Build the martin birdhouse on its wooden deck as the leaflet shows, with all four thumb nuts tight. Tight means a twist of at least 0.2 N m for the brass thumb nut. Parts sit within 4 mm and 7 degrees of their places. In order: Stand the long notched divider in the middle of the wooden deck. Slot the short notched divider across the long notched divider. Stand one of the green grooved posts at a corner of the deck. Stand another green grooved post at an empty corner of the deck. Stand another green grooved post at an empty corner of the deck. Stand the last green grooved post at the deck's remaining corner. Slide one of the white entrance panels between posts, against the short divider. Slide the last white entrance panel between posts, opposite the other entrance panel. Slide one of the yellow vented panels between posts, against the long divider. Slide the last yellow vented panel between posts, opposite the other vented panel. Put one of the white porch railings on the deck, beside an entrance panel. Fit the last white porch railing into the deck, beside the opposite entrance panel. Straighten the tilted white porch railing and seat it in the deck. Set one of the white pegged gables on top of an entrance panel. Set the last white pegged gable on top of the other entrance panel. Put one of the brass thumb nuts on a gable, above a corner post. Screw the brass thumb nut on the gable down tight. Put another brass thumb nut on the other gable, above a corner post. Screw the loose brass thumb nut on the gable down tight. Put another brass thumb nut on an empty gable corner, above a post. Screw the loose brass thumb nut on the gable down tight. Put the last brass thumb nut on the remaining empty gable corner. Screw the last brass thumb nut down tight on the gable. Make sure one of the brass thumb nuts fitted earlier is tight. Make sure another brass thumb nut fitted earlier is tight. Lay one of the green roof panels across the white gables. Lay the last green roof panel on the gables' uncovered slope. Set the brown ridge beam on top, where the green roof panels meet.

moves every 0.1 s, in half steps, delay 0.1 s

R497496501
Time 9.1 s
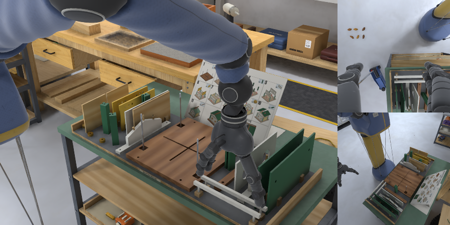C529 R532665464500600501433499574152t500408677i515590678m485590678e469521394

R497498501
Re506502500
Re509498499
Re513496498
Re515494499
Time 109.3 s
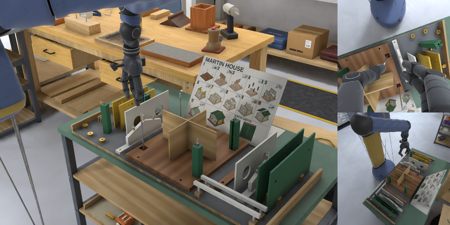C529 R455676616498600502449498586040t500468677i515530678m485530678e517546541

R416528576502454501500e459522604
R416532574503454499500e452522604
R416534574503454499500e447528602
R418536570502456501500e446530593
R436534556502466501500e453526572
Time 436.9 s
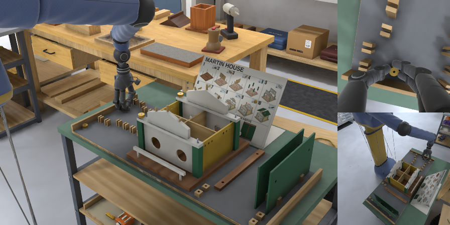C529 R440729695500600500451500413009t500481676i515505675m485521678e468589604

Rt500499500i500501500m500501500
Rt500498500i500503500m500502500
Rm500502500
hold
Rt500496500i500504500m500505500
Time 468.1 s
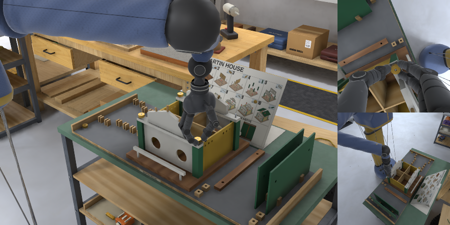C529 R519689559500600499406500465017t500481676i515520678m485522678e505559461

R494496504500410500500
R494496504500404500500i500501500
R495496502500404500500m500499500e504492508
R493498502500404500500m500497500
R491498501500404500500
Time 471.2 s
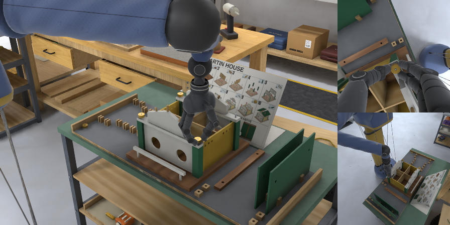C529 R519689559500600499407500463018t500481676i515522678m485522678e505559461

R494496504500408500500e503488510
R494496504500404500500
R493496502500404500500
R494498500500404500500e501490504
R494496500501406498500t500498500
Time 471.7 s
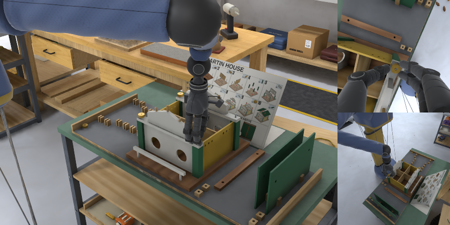C529 R519689560500600499472499404021t500479676i515523678m485523678e506555464

R493496502500408500500t500501501i500497500m500497500
R494496500500434500500t500503501i500495500m500499500
R496496501500468500500i500495500
R498496499500520500500t500501500i500499500m500499500
R502496501500568500500t500503498i500496499m500495499e501508498
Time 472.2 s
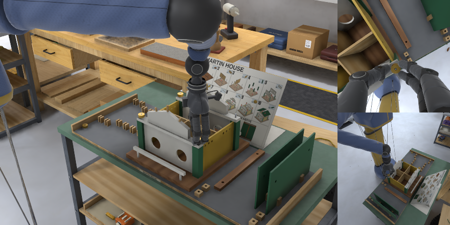C529 R518689560501600499505499400018t500481677i515521678m485522678e506555464

R502498501500590500500t500508496i500493497m500492497
R500498500501594498500t500513494i500490496m500489496e499510496
R499498497501594498500m500488495
R499496497500594500500i500491497m500488496
R499496497500594500500t500507497i500494498m500492498
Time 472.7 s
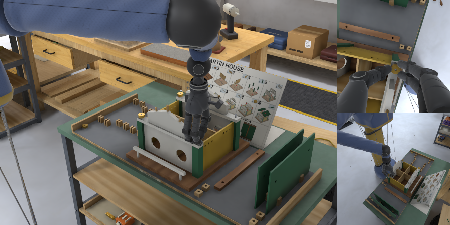C529 R519689560500600499431500427013t500483675i515518677m485521677e505558462

R498496499500594500500t500502500i500499500m500498500
R498496499500580500500t500499500i500502500m500501500e500504500
R497496501500514500500t500498500i500503500m500503500
R496496505500442500500t500498500
R494498504500410500500e505490510
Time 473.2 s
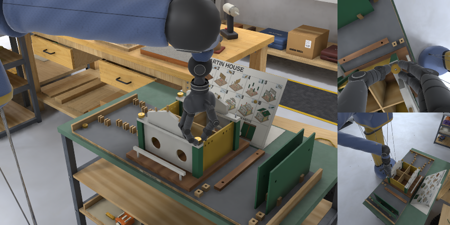C529 R519689560500600499413500451019t500481676i515521678m485523678e505558462

R494496504500404500500t500499500
R495494502500404500500m500499500
R493496502500404500500
R492498499500404500500e501494503
R492496499500406500500t500499501i500501500e501490503
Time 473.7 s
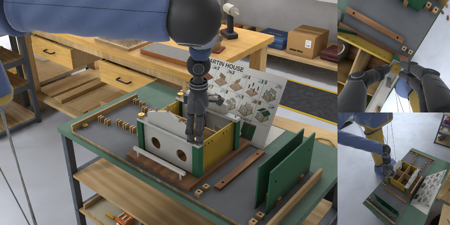C529 R518689560501600499496499400020t500480676i515522678m485523678e506555463

R493496502500428500500t500502501m500495500e502488501
R496496501500460500500t500502501
R497496501500484500500
Rt500501499i500498500m500499499
Rt500506497i500495499m500496498
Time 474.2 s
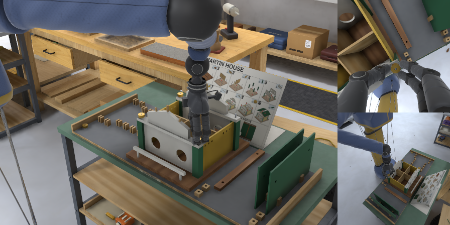C529 R518688560501600499523499403017t500482676i515522678m485521678e506554464

Rt500510495i500491497m500492496
Rm500492497
R498496499501526498500t500508497i500493498
R500496500501564498500t500509497i500493498m500491497
R502496501500586500500t500510496i500492498m500490497
R503496499500594500500t500511496i500491497e501512498
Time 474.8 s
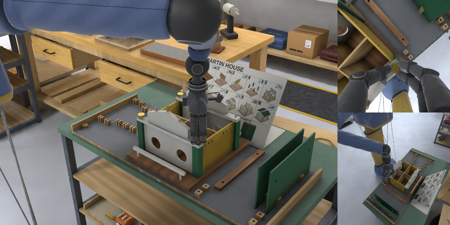C529 R518689560501600499483499401014t500484675i515520677m485520677e506556463

R503498499500594500500m500489497
R501496498500594500500
R501496496498594499500t500508497i500493498m500492498
R499498496499594497500t500503499i500498499m500497499
R499498497501590498500t500499500i500501500m500501500
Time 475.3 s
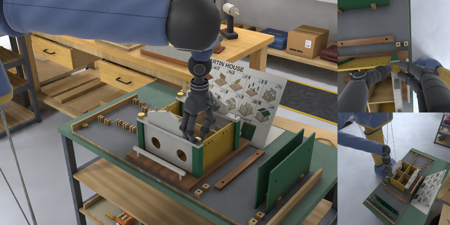C529 R519689560500600499412500453014t500484675i515520677m485520678e505559461

R498498499500528500500t500498500i500502500m500502500e501496503
R496498501500452500500t500498500i500502500m500502500
R494496504500414500500
R494496504500404500500t500499500e505488510
R494496504500404500500i500498500
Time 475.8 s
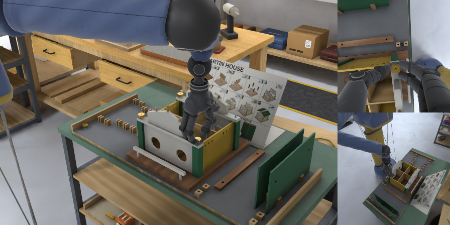C529 R519689560500600499434500425019t500481676i515523677m485523678e506557463

R493496502500404500500
R492496499500404500500
R492496499500406500500m500500499e501488503
R494496500500422500500t500501501i500501501m500495500
R495496502500454500500t500498501
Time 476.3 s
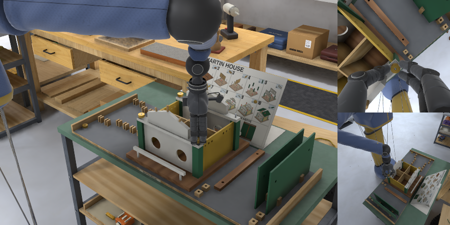C529 R518688560501600499518499402018t500481676i515522678m485522678e506554464

R497498501500498500500
R500498500500550500500t500503499i500496499m500498499
R502498501501584498500t500509496i500492497m500495497
R503498499501594498500t500514494i500489496m500491496e501510496
R501496498500594500500t500512495i500490497m500490496
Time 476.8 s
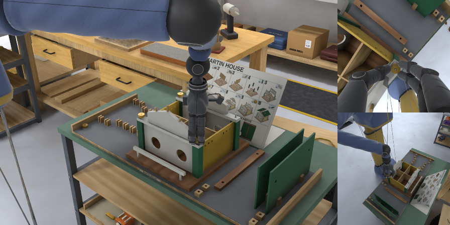C529 R519689560501600499468500405014t500483675i515520677m485521677e506556463

R501496498500594500500m500489496
R501496498500594500500t500509497i500493498m500491497
R499496497500594500500t500504499i500497499m500496499
R499496497500594500500t500499500i500501500m500501500
R498496499500544500500t500498500i500502500m500502500e501496503
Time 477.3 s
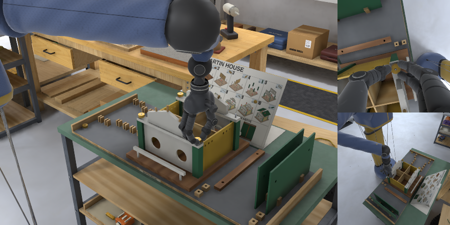C529 R519689559500600500406500466015t500483675i515520677m485521678e505560461

R497496503498464499500i500502500m500502500
R495496507498416499500
R494496504500406500500
R493496502502406501500e503490503
R494496500500404500500i500499499
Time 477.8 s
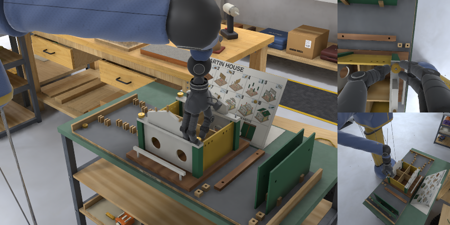C529 R519689560500600499445499416019t500481675i515523678m485523678e506557463

R493496502500404500500m500499500
R491498501500406500500
R494496500500416500500t500500501i500497501m500496500e501490504
R496496501500446500500m500496500
R496496501500476500500t500497501m500500501
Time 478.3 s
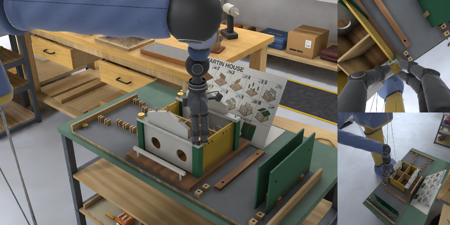C529 R518689560501600499520499402018t500481676i515521678m485522678e506554464

Rt500500501i500500499m500499500
Rt500506498i500496498m500495498
Rt500511496i500492497m500491497
Rt500513494i500490496m500490496
R497496501501512498500t500507497i500493498m500493498
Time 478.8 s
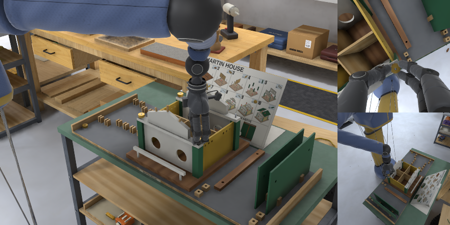C529 R518689560501600499523499403014t500483675i515520677m485520678e506554464

R500496500501548498500t500507498i500493498m500492498
R502496501500580500500
R502496501500592500500t500508497i500492498e501508498
R503496499500594500500t500511496i500491498m500490497
R501498498501594498500t500512495i500490497m500489496
